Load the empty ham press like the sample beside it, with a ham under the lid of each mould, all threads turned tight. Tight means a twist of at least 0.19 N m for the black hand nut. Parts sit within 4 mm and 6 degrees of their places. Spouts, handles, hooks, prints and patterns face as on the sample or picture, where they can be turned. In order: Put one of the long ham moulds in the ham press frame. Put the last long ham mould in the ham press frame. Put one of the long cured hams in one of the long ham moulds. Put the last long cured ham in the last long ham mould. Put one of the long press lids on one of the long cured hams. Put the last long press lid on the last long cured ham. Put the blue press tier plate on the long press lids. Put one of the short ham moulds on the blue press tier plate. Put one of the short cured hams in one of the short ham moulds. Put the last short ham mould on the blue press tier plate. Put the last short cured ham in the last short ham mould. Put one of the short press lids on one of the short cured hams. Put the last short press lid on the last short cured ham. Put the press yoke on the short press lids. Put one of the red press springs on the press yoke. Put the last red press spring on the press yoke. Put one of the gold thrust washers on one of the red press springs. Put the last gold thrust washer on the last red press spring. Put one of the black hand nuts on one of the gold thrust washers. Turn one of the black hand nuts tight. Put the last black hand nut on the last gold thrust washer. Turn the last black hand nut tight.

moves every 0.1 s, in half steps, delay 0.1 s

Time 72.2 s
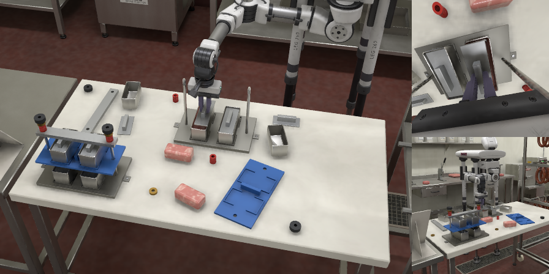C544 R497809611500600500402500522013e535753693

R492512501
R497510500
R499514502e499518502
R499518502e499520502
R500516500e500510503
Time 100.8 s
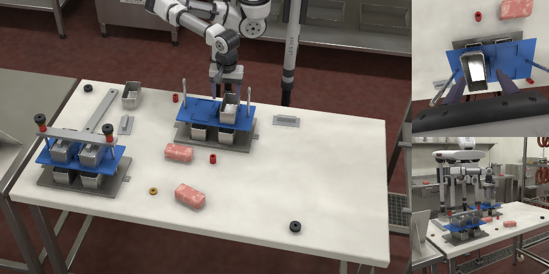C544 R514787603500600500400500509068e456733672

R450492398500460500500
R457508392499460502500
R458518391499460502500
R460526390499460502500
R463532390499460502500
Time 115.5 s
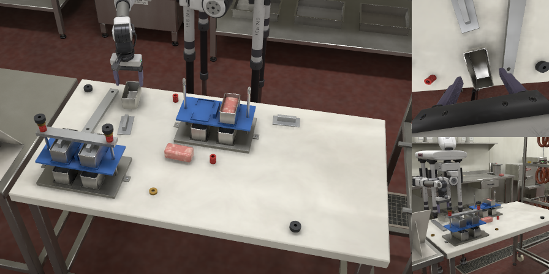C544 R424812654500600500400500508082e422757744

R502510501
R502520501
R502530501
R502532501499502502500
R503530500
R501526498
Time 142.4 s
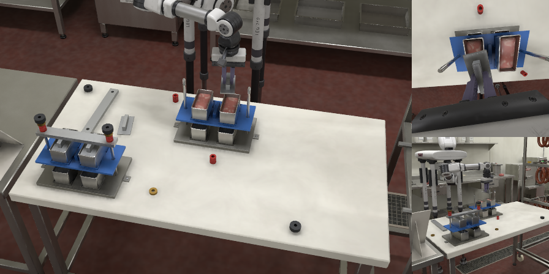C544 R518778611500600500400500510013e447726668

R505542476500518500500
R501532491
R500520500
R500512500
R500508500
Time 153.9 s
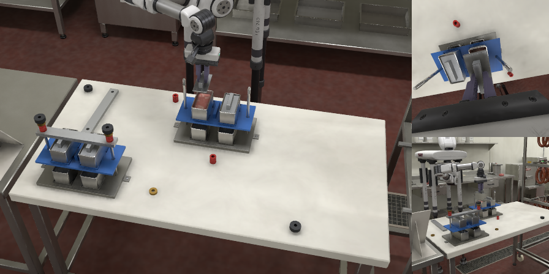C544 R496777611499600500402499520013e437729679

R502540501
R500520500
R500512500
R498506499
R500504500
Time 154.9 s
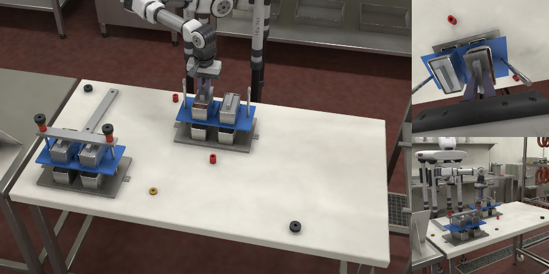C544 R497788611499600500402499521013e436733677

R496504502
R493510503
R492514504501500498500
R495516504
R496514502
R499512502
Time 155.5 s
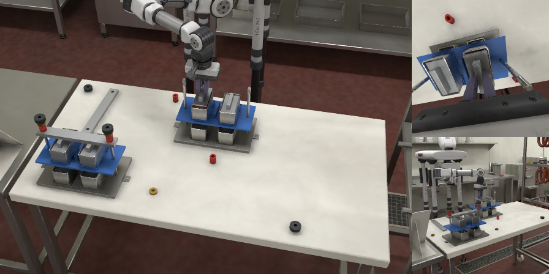C544 R496790612500600500402500521013e435735678

R500514500
R500518500
R500514500
R500508500
hold
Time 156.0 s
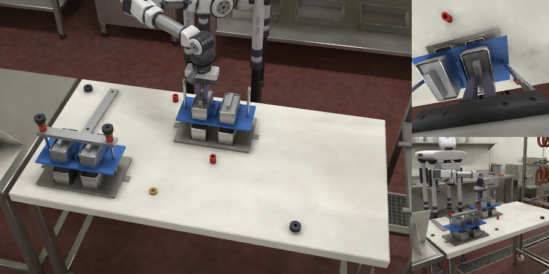C544 R495795612500600501402500521013e434737678

R500500500
hold
hold
R500500500500500500512
hold
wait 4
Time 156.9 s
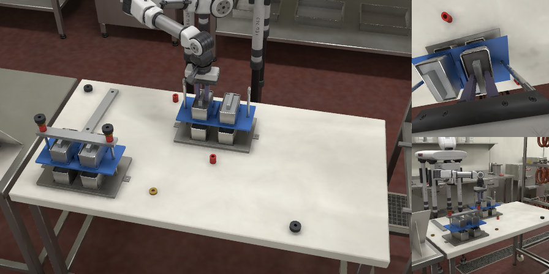C544 R495795612500600500402500521020e434737678

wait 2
R500486500
R500466500
R503436500
R502414501500502500500
R480410503
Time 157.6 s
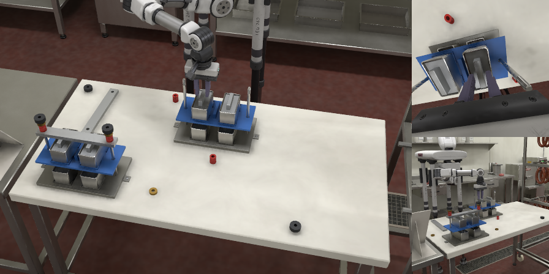C544 R495788612500600500402500521025e435734679

R450422511500502500533
R420444516
R402466520
R392486523500502500500
R389500524e467524563
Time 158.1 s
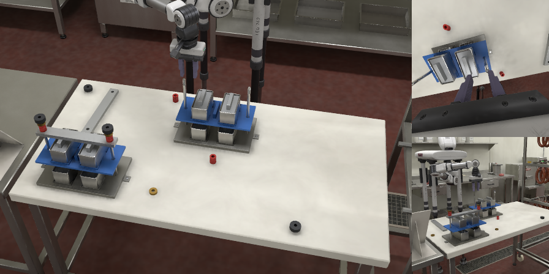C544 R481771615500600500402500522042e432728689

R389508524500502500500
R391516525
R394526525
R395532526500502500500
R398540525
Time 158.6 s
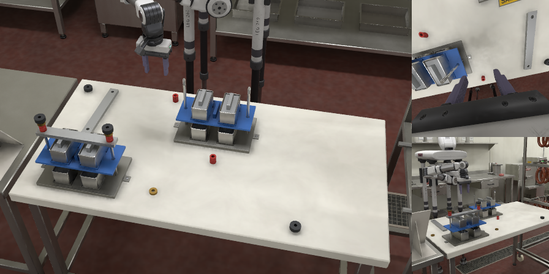C544 R453773621500600500403500523058e425734705

R401546525
R404554524500502503500
R406558524
R410562526500502500500
R413566526
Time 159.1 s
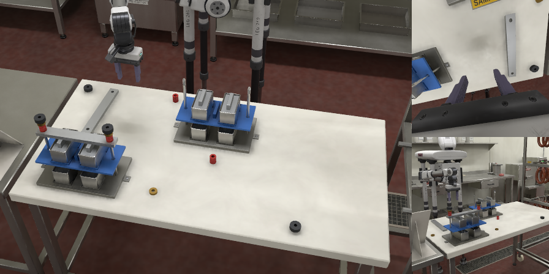C544 R427786627500600500403500525058e421742716

R415568525
R416572524499502502500
R420574522
R426578521
R441580517
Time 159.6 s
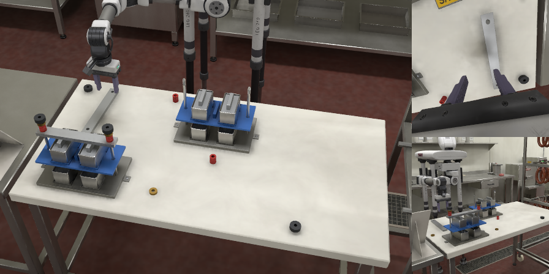C544 R405804633501600499404501527058e419752722

R459576512502502501500
R478558506
R494538501
R500522500499500502500
R500510500e500514503
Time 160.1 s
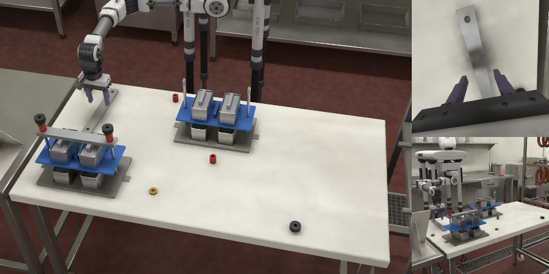C544 R395820636501600500404501527058e419760723

R500504500
hold
hold
R500508500
R500520500
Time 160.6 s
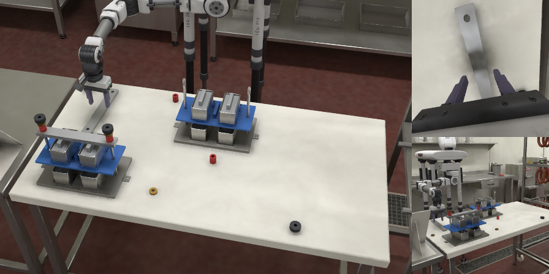C544 R395822636500600500404500528058e419762723

R500528500
R500530500
R501530498
R501528498
R500518500
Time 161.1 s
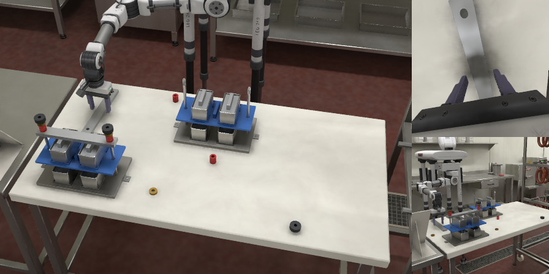C544 R395829636500600500404500528058e419766723

R499510502
hold
R500502500
R500500500500500500466
hold
hold
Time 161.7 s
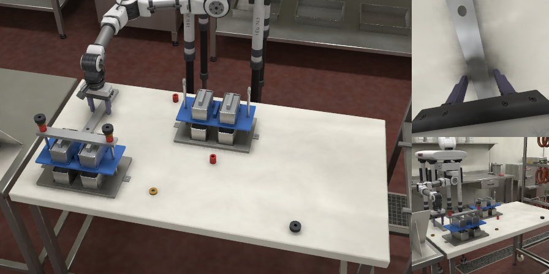C544 R395831636500600499404500528058e419767723

hold
hold
hold
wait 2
R501486498500498500500
R501468498500494500500
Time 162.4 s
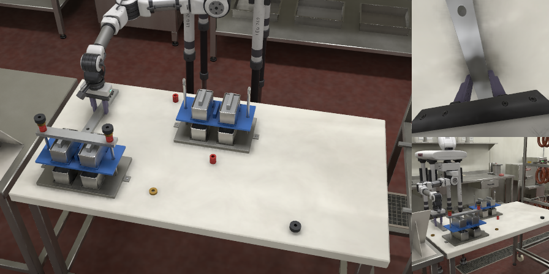C544 R395831636500600499404500528036e419767723

R507436497500484500500
R515408496500474500500
R529396491500468500500
R543398489500466500500
R558406485500466500500
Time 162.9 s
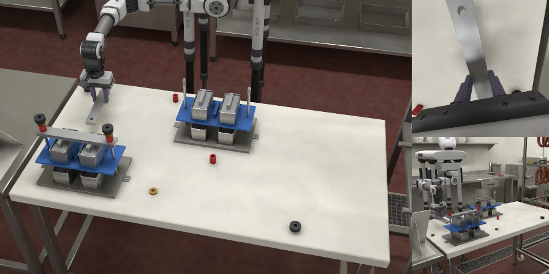C544 R399814635500600500401500511036e419758723

R566414483500466500500
R576422480500464500500
R581426479501464498500
R585432477501466498500
R588438477500466500500
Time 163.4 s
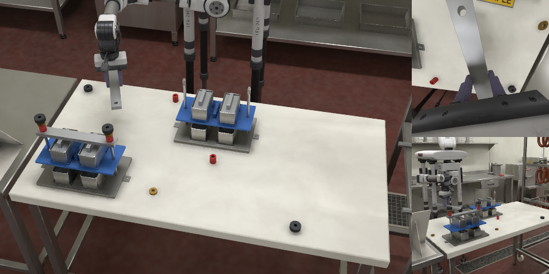C544 R416793631500600500402500479036e420747720

R594444476500466500500e509462470
R595446477500464500500e514450466
R596450476500464497500e516454464
R599454475500466497500
R599458475500466500500
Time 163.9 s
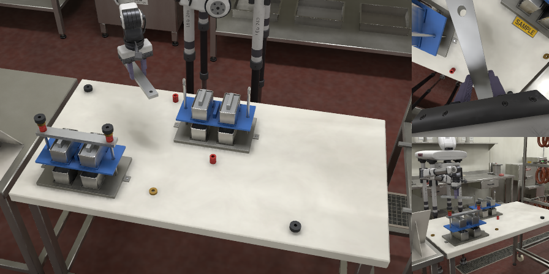C544 R441779625500600500414500449036e423736712

R599458475500464500500
R599460475500464500500
R602462475500466500500
R602464475500466500500
R602466475500466500500
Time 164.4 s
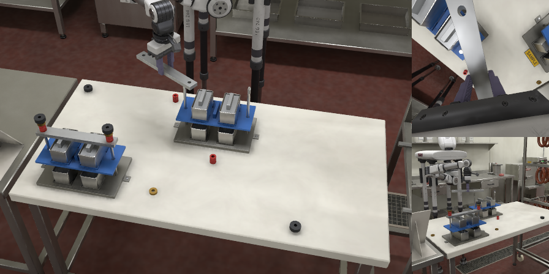C544 R467769619500600500434500425036e428730698

R602468475498466499500
R605472474500464497500
R605478474501464498500
R602488475500466500500
R587508479500470500500
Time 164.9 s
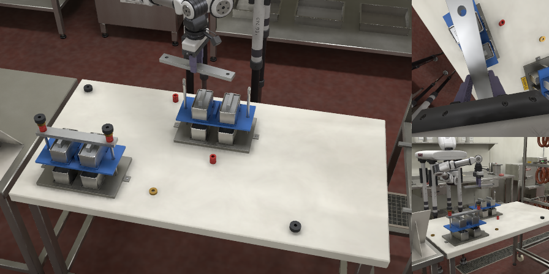C544 R493761612500600501461501408036e438726679

R565528485500474500500
R535534493500484500500
R512528497498494499500
R500518500
R499512502
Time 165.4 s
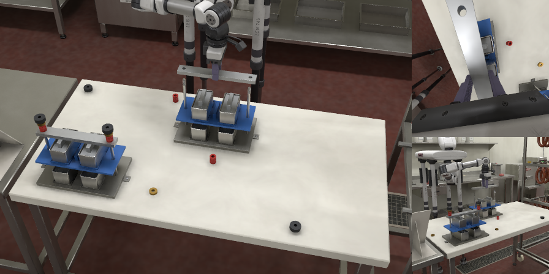C544 R508767609500600500479500402036e444728669

R500506500
R500502500
R500500500
hold
hold
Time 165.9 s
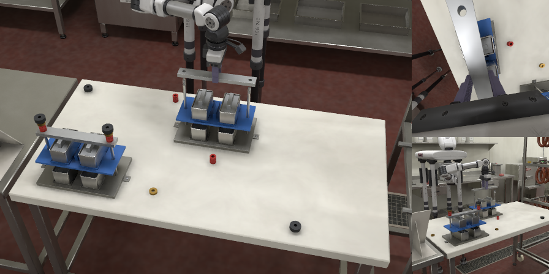C544 R508770609500600500479500402036e443729670

hold
R499512502
R496522502
R497520500500498500500
R500510500
R502508501
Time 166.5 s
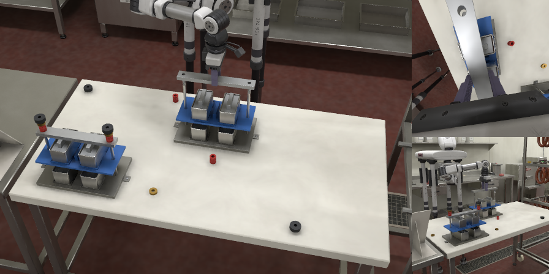C544 R507773609500600500479500402036e442731670

R500512500
R500510500
R500504500
hold
hold
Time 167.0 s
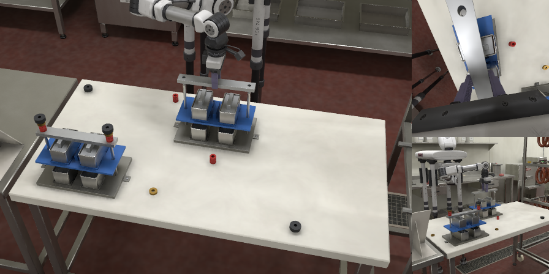C544 R507776609500600500479500402036e442732670

R499500502
R500504500
R500514500
R500526500
R499540502
R500550500
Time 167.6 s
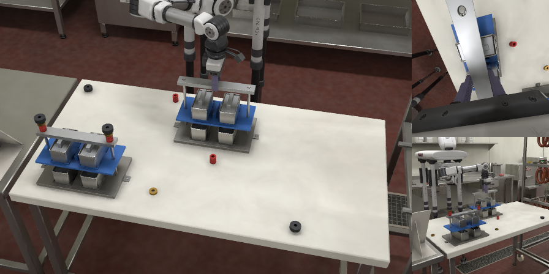C544 R507779609500600500480500402036e442734669

R500546500
R502536501
R502520501
R499510502
hold
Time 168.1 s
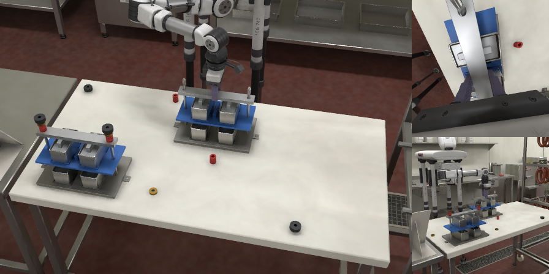C544 R507790609500600500479500402036e440739669

R500502500
hold
hold
R500498500
hold
hold
hold
R500500500500500500511
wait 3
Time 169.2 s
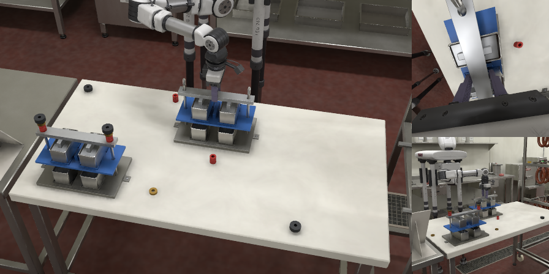C544 R507790609500600500479500402046e440739669

hold
hold
R500486500
R499470502
R489450512
R477442525
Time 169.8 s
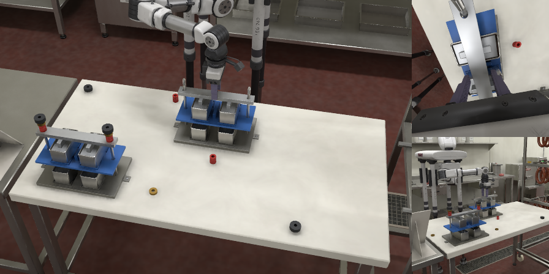C544 R507786609500600500480500402047e440737669

R456462547
R439496567500498500500
R432528577
R431544579500498500500
R435554577500498500500
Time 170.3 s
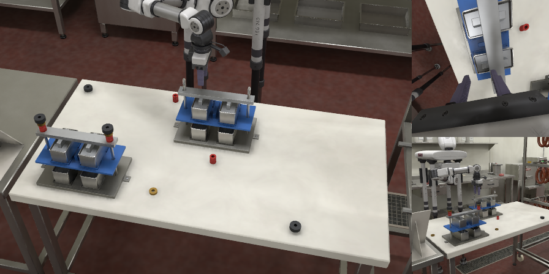C544 R494783624500600499480499402047e431736685

R435558574502498501500
R436560572503498500500
R436564572
R440568570500498500500
R443570565
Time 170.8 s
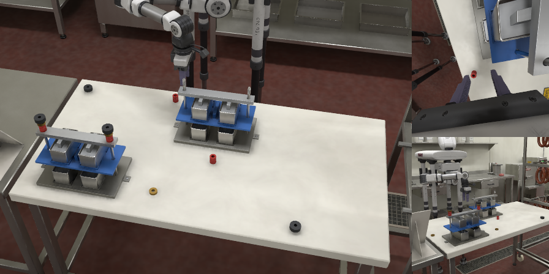C544 R477799643500600500482500402047e421747711

R453572555502498501500
R464572540502498501500
R480558520
R494540508e499528512
R500524500
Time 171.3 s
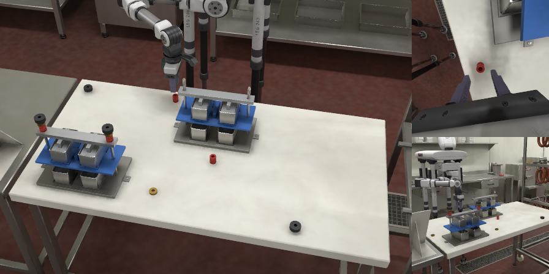C544 R467816653500600500483500401047e419758730

R500514500
R500506500
R500502500
hold
hold
R500510500
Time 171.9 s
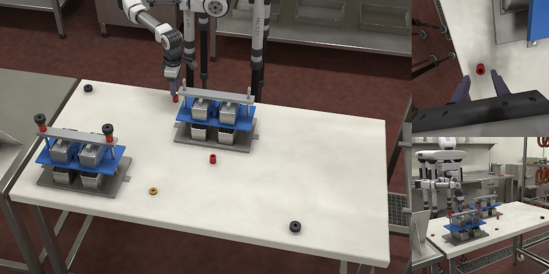C544 R467818653500600500483500401047e419761730

R500522500
R500528500
R497530500497500500500
R497528500
R500524500
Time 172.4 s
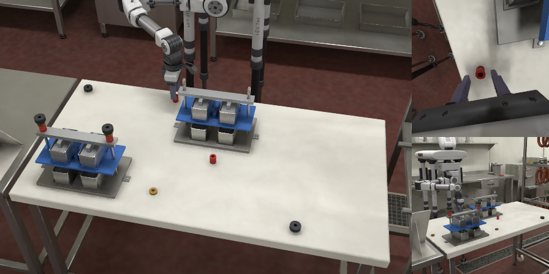C544 R467825653500600499483499401047e419763730

R501524498
R500522500
R500516500
R500508500
R500504500
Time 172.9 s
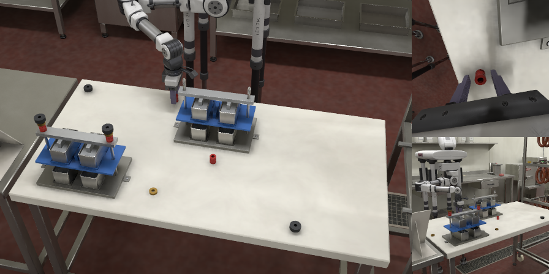C544 R467829653500600499483499401047e419766730

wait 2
R500500500500500500460
R500500500500498500460
R500500500500498500460
hold
R500500500500502500468
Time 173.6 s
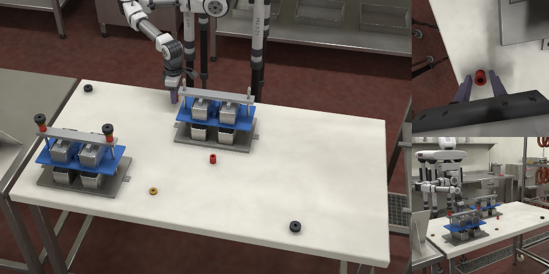C544 R467830653500600499484499401031e419766730

hold
hold
hold
R500484500
R502464497
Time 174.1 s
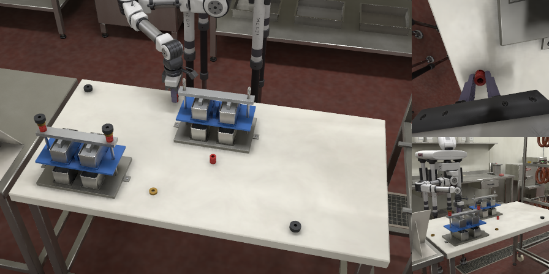C544 R467830653500600499483499401022e419766730

R504434488
R506412475
R508398461
R512398452e501452444
R514398446e505454435
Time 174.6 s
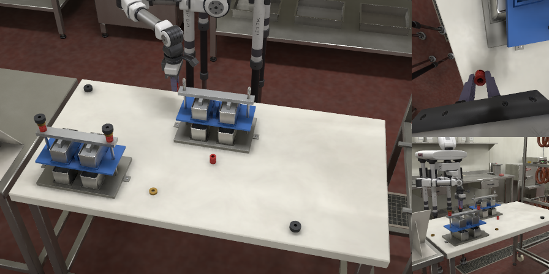C544 R468809647500600499483499401022e419757725

R515400444503498500500
R515400442
R514404439
R515406437
R517408436
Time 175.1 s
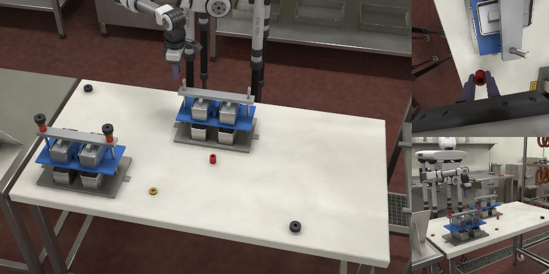C544 R472786634500600500484500401022e422743707

R517410436
R517416436
R515442444
R511470457
R506500475
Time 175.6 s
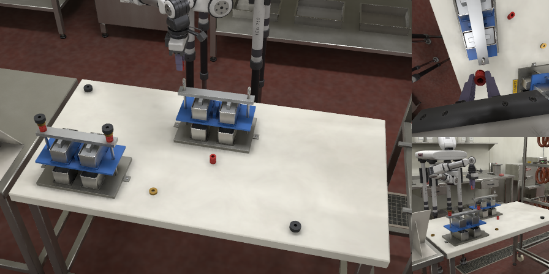C544 R477764617500600500485500401022e430731691

R503518490
R500522497
R498516499
R500508500
R502506501
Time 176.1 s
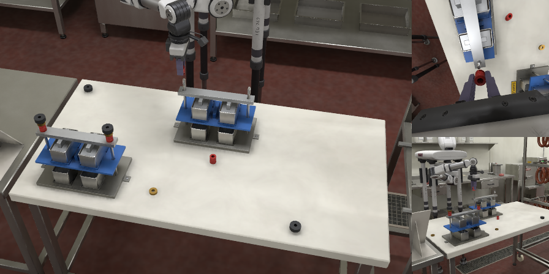C544 R477767615500600500485500401022e431732688

hold
R499502502
hold
R500500500
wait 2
R503506500
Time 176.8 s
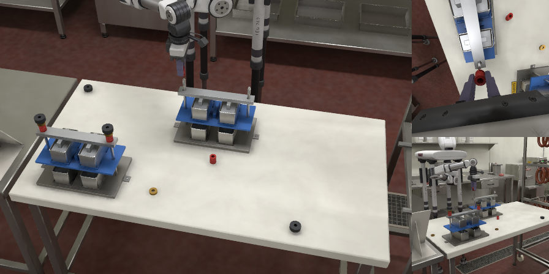C544 R477768615500600500485500401022e431732688

R507512500
R509518501
R507518500
R506514499
R503510500
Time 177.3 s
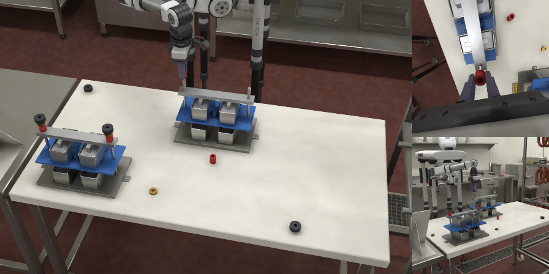C544 R479771615500600500485500401022e430734688

R500510500
R500512500
R500510500
R500506500
hold
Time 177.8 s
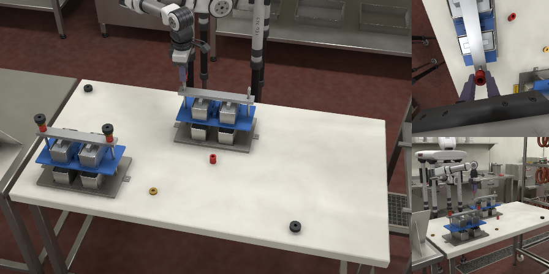C544 R479774615500600500485500401022e430735688

hold
hold
R500502500
R500506500
R500514500
R500522500
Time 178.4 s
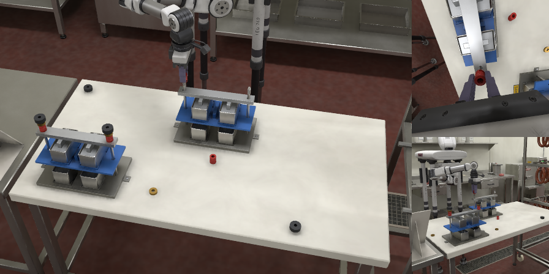C544 R479775615500600500485500401022e430735688

R500532500
R500538500
R502536501
R500528500
R500518500
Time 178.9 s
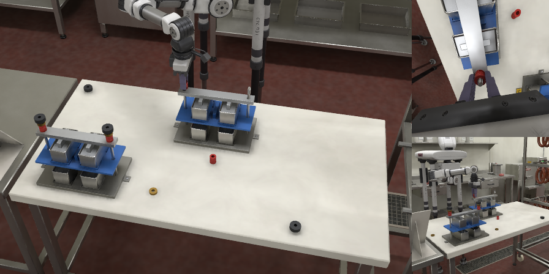C544 R479783615500600500484500401022e429739688

R500510500
hold
hold
R500502500500500500512
hold
hold
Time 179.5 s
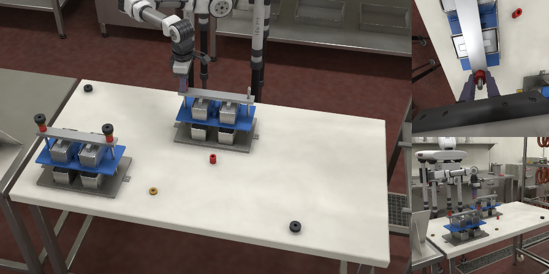C544 R479785615500600500484500401022e428740688

hold
hold
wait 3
R500488500
R500472500
R500450500
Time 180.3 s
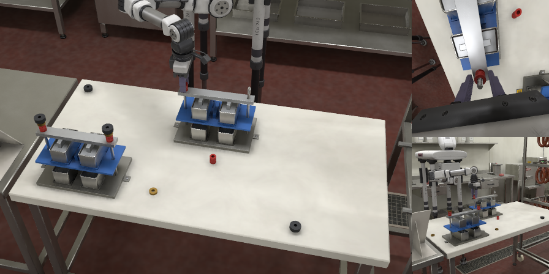C544 R479785615500600500484500401034e428740688

R503436500
R515434493
R530446485
R545464478
R553480474499500502511
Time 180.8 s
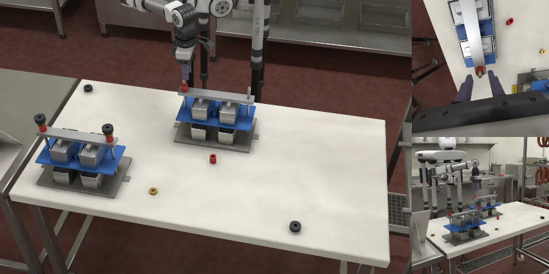C544 R483769613500600500484500401034e432733685

R547490479
R530496485
R513500492
R504500498
hold
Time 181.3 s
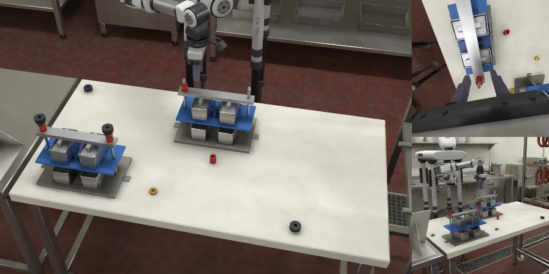C544 R492767609499600500484499401045e437730678

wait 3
B504499500
B515495500
B530490500
B544485500
B551482500
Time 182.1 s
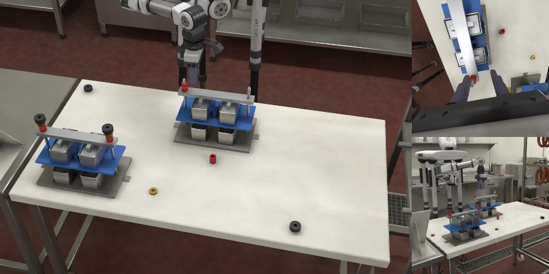C544 R489767605499600499485499401045e434730673

B551482500
B544485501
B532490501
B516495500
hold
